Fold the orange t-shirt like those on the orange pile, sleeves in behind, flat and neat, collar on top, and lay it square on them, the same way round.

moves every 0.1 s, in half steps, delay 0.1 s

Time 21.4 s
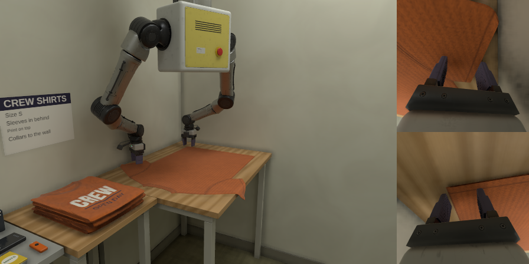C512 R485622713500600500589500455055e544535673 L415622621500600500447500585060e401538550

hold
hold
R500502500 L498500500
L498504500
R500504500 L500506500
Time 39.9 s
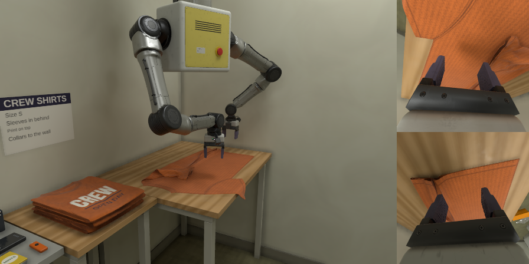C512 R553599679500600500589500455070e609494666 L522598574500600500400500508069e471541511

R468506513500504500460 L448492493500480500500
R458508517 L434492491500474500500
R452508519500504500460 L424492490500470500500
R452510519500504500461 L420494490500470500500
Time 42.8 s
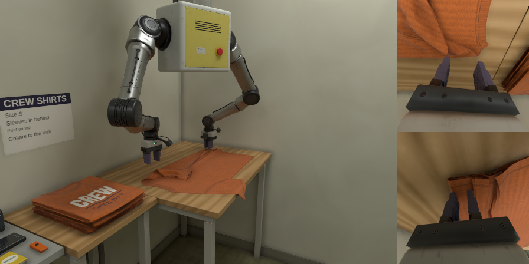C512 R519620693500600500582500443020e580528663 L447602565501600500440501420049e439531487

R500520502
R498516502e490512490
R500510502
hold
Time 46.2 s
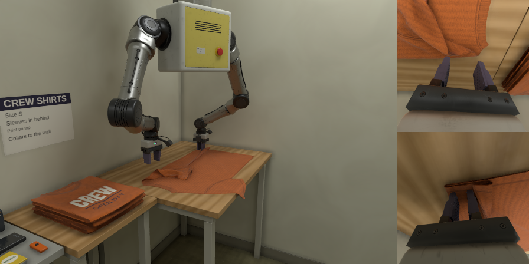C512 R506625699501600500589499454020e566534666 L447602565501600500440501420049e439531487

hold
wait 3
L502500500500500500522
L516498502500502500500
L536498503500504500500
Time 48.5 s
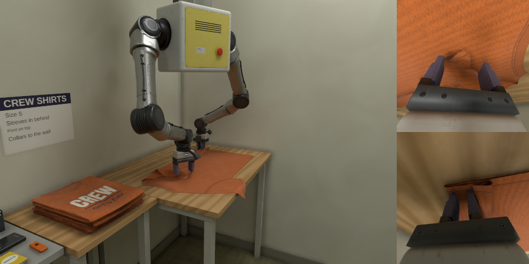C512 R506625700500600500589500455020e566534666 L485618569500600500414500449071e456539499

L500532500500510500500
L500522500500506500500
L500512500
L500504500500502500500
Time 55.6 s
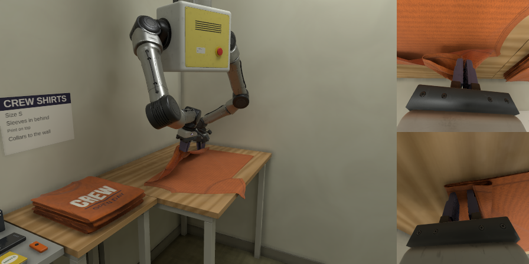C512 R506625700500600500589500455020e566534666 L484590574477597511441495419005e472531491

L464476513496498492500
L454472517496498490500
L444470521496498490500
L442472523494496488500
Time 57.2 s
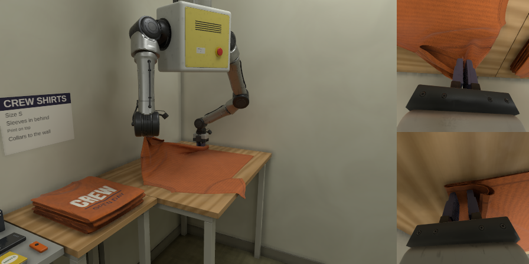C512 R506625700500600500589500454020e566534666 L437578593510599495447501415005e449547519

L452508523496498492500
L466506515498498496500
L482504504
hold
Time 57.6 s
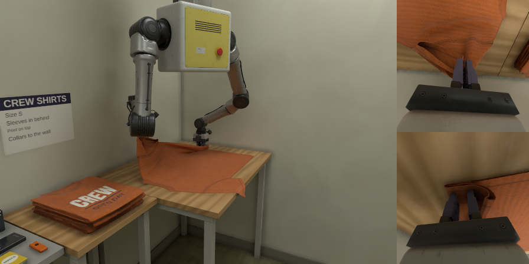C512 R506625700500600500589500454020e566534666 L429579597515599493447502415005e445548524

hold
hold
hold
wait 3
L500506500
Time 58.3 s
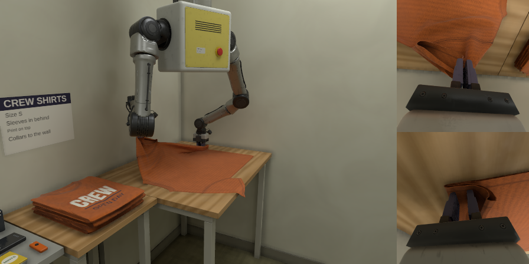C512 R506625700500600500589500454020e566534666 L428579598515599492448502415005e445548524

L500516498
L502528496500502502500
L504536494502502504500
L516538490504502506500
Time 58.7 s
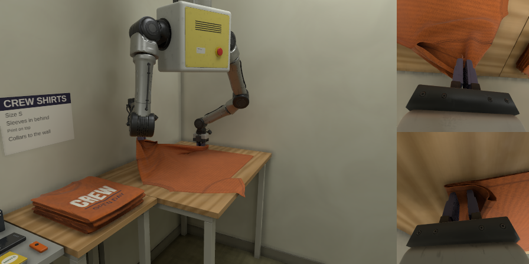C512 R506625700500600500589500454020e566534666 L429584597514599492447501415005e445548523

L528536481504504508500e511490466
L541522473504504508500
L547508471504502508500
L553500471504502506500
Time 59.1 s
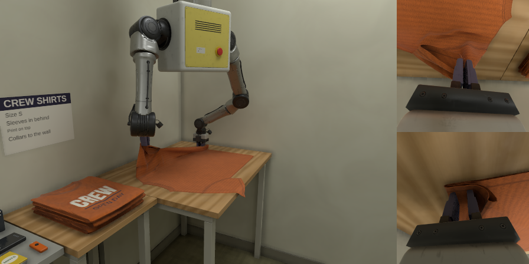C512 R506625700500600500589500454020e566534666 L435589593509599495445501417005e448546517

L553500471504504506500
L551504471504504506500
L551508473504502506500
L551514473504502506500
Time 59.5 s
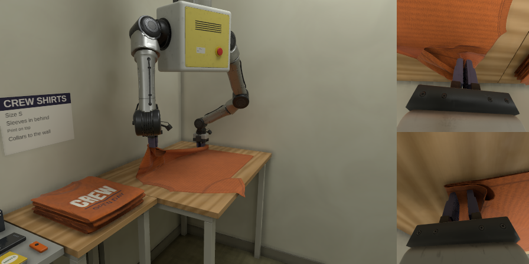C512 R506625700500600500589500455020e566534666 L446590588504600498443501418005e454543508

L551518473504502508500
L547524475504504508500
L546528477504504506500
L544534477504504506500
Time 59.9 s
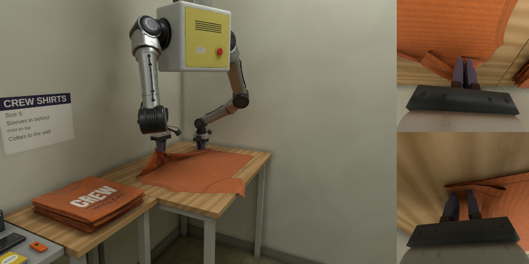C512 R506625700500600500589500455020e566534666 L457594582499600501441500419005e460539502

L542536477502502508500
L538540479502502508500
L536544481504504506500
L530548483504504506500e506496494
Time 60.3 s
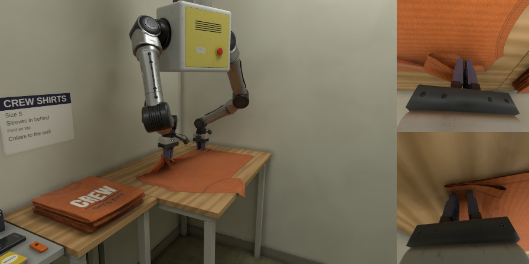C512 R506625700500600500589500455020e566534666 L465602578494600503439498421005e465536498

L528550483504504506500e504498498
L522552488504502508500e506502504
L518552490502502508500
L514548494502502506500
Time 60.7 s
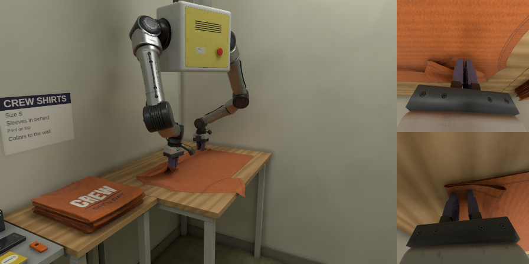C512 R506625700500600500589500455020e566534666 L471613575488599506438497422005e467536497

L510542494502504504500
L506530492502502504500
L506520492
hold
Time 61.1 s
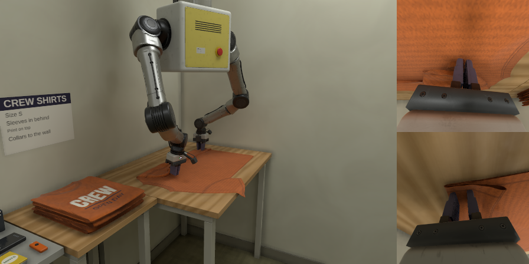C512 R506625700500600500589500455020e566534666 L473621574485599507437496423005e468537499

hold
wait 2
L504500498
L510500498500502502500
L518502498
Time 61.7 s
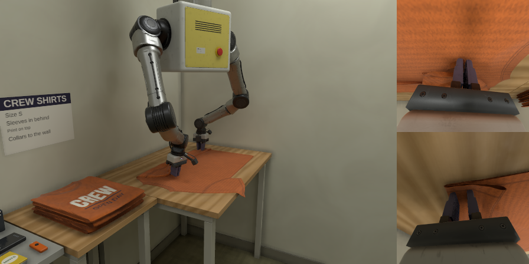C512 R506625700500600500589500455020e566534666 L473622573485599507437496423005e469537499

L520502498
L520500498
L520500498
L520500500
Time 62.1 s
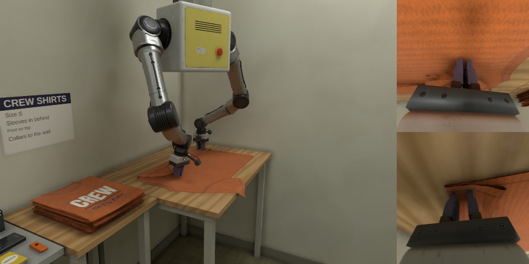C512 R506625700500600500589500455020e566534666 L477622573484598507436496423005e471536500

L520500500502500500500
L518500498
L514502496
L508500498
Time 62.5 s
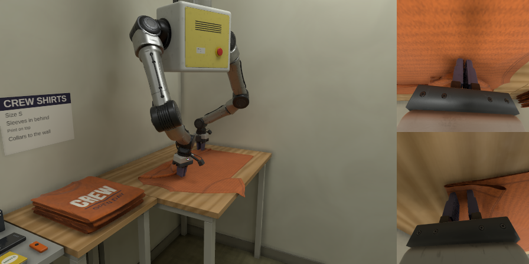C512 R506625700500600500589500455020e566534666 L481622573484598508436496423005e473536500

hold
L500500500
hold
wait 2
R502502500496500490500 L500500500500500500540
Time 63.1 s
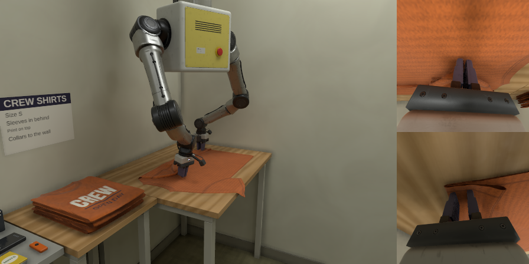C512 R506625700500600500589500455020e566534666 L482622573484598508436496423005e474535500

R502500500492500482500 L500500500500500500540
R500500500490500478500 L498500500500500500540
R500500498488500478500 L500500498500500500540
R500500498490500480500 L500500498500500500540
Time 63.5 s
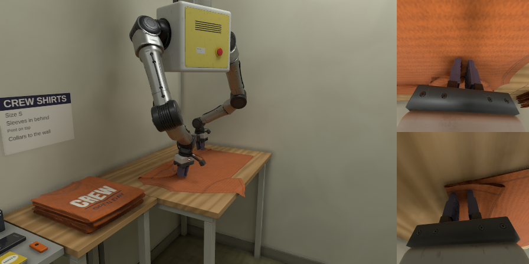C512 R506625700510599495589489455020e562534668 L482622573484598508436496423017e474535500

R500500500492500484500 L500500500500500500540
L500500500500500500535
R502502498
R502502498
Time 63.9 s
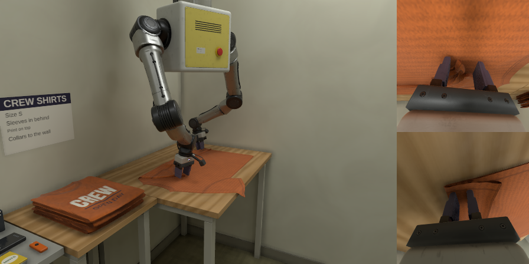C512 R506624700520597490587478456019e556535670 L482622573484598508436496423053e474535500

hold
hold
hold
R506502496498500498540 L502486498498500498500
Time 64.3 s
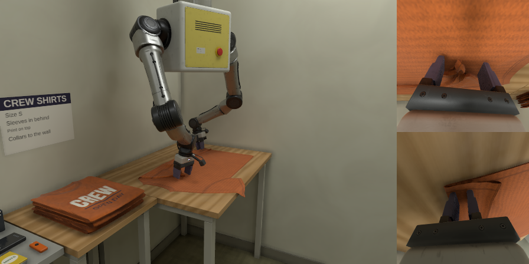C512 R506624700520597490587478456020e556535670 L482622573484598508436496423070e474535500

R512500492498500498540 L504472496498500496500
R518498490498500496540 L508458494496498494500
R520498488498500496540 L514452492496498492500e502486480
R518496490498500496540 L520448488496498492500e506484478
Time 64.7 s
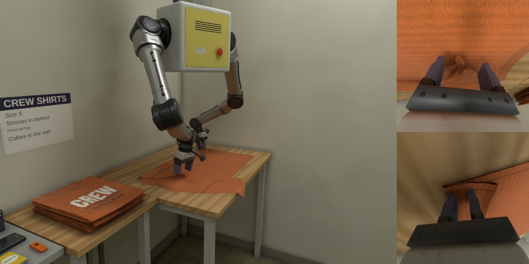C512 R508624698522597489587476456030e558534670 L483616572488599506437497423070e475534498

R516496492498500498540 L522450484496496492500e510482478
R516496492500500498540 L532452479496496492500
R514496492500500498540 L536454479496498492500
R514496492498500496533 L539456473496498492500
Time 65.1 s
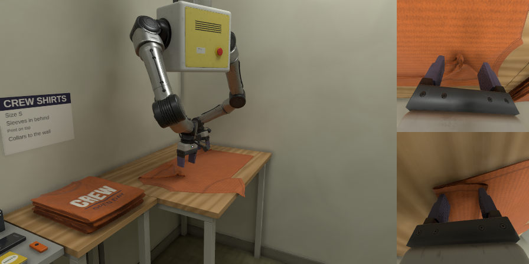C512 R512622697523597489586474456070e562533670 L490604568494600503438499421070e478529492

R514496492 L541458471496498492500
R508498494 L539466473496498492500
L534476479496498494500
L520488488
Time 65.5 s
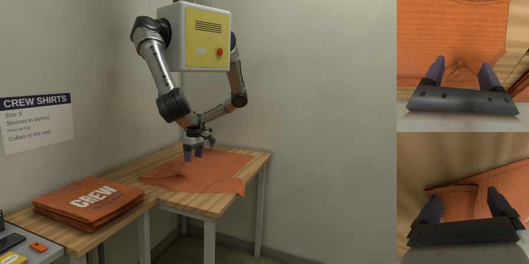C512 R514621696525596488586473457093e564533669 L497597563499600500439500421070e481524488

hold
hold
hold
L496502512500494500480
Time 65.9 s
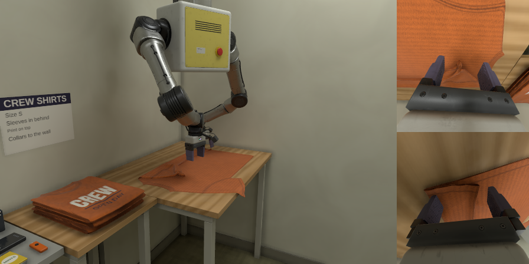C512 R514621696525596488586473457093e564533669 L499596562500600500440500420070e483523487

L493504526500486500500
L489506544500476500500
L487510554500470500500
L483512560500468500500e527522551
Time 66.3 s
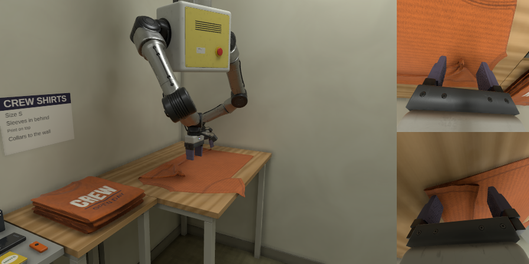C512 R514621696525596488586473457093e564533669 L497597569500600500450500414059e486524491

L483514560500468500500e523522554
L481516556500466500500
L481520554500466500500
L481522552500466500500
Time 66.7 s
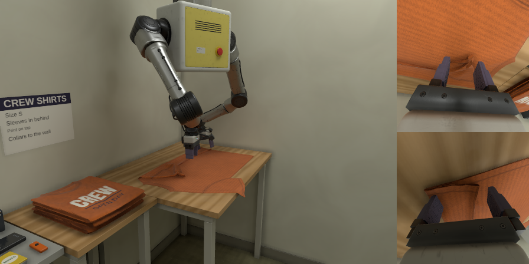C512 R514621696525596488586473457093e563533669 L494600581500600500472500404050e492528502

L479524550500468500500
L479526546500468500500e511516550
L477528547502466500500e495524546
L475530545502466500500e479528542
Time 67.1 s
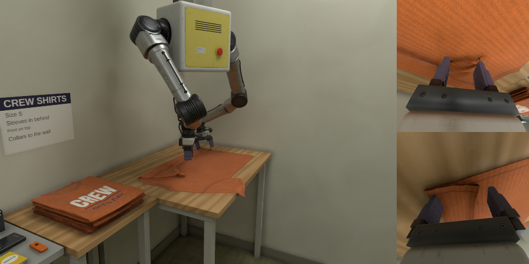C512 R514621696525596488586473457093e563533669 L489606591500600500496500400050e495531513

L475530541500468500500e473530541
R500504500 L481526532500474500500e475524533
L486518522500482500500e480516522
L492510510e488508510
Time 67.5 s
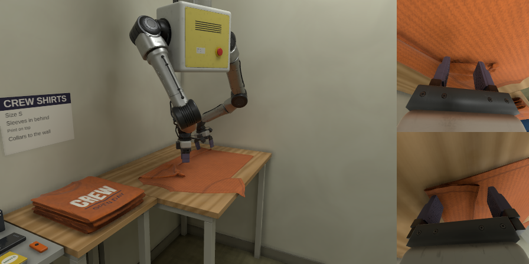C512 R514621696524596488586473457093e564533669 L485612599500600500517500401050e491537522

hold
hold
hold
L502512500500500500490
L502524500
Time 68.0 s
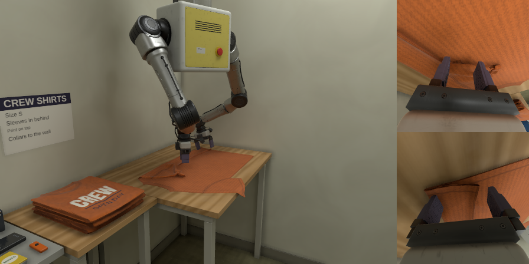C512 R514621696524596488586473457093e564533669 L484612600500600500519500402050e489538523

L502532500500502502500
L500534502
L498532502
L496528500500502500500
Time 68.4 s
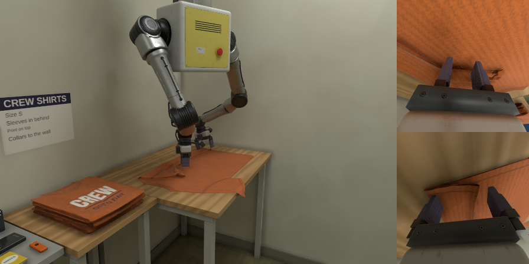C512 R514621696524596488586473457093e564533669 L484619600500600500518500402040e488539525

L492522498
L488516496500502500500
L484510496
L482506496500502500500
